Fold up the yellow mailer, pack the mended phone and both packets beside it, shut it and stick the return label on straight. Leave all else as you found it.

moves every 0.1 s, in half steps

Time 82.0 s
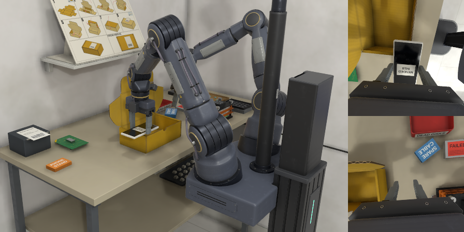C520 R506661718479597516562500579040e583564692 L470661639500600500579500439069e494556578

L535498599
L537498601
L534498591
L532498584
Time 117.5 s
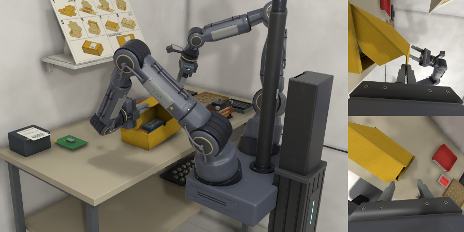C520 R505633692474594521490476597060e596553673 L474640651562499578503400496004e468575575

R445490446504452485500 L509528504542502557500
R447494447502450484500 L505528506542500557500
R451496453504450485500 L499522502542498554500e486518505
R451496453505452484500 L498520503541498549500e488518506
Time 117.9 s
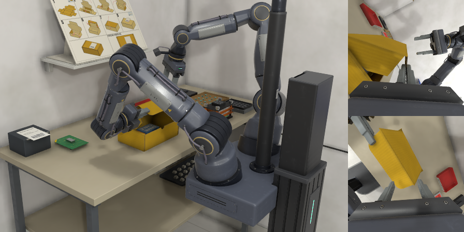C520 R493631681479597514452477585062e584555677 L475646652563500578542415467002e465578576

R452496454505452484500 L498514503534500541500
R452502454504454485500 L496510502527500531500
R457516455504462488500 L498506503520500523500
R463530459503472492500 L499504502514500515500
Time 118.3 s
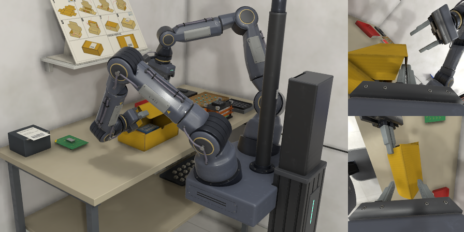C520 R483633671485598511427482566062e569560679 L474649653563501578558433454002e463581576

R475544471501484496500
R483550480501492498500
R489546484
R494536488
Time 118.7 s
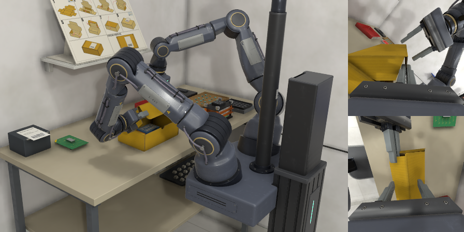C520 R479643667486598511423482561062e561563679 L474649653563501578559434453002e463581576

R496526492 L501498498503500500500
R499516494500500500493 L501498498500500497500
R504506495 L505494496492500487500
R506502495 L508492496486500479500
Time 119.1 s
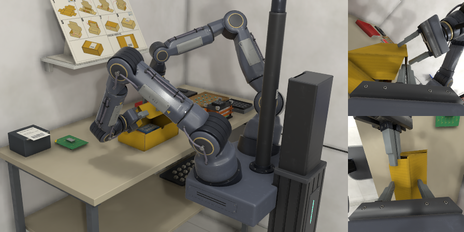C520 R479647666486598511423482561062e559564679 L475648653563500578555429456002e463581576

L508492496486500482500
L505492496491500486514
R503498500 L502496497496500492500
hold
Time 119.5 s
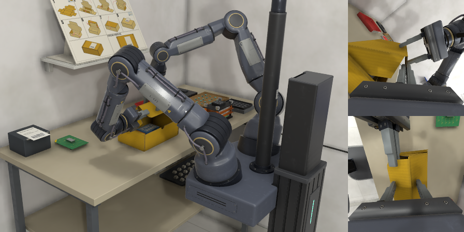C520 R479646666486598511423482561055e559564679 L475647652562500578548421462002e464580576

hold
hold
L503498500
hold
hold
